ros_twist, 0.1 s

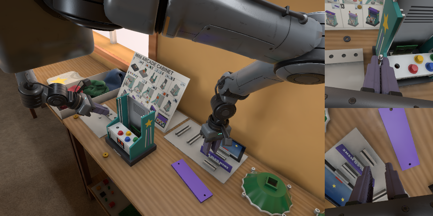R 403 -309 141, 0 0 -100, -90 44 0, 25. L 214 124 165, 76 -20 -62, -26 -97 -1, 6. Base. Camera -122 -534 728, 58 55 -60, 71 -70 6

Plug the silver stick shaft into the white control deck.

right_twist: {linear: {x: 0.000, y: 0.000, z: 0.000}, angular: {x: 0.00, y: 0.00, z: 0.00}}
right_gripper: {position: 0.025}
left_twist: {linear: {x: 0.016, y: -0.176, z: -0.066}, angular: {x: 0.00, y: 0.00, z: 0.00}}
left_gripper: {position: 0.000}
cmd_vel: {linear: {x: 0.000, y: 0.000}, angular: {z: 0.00}}
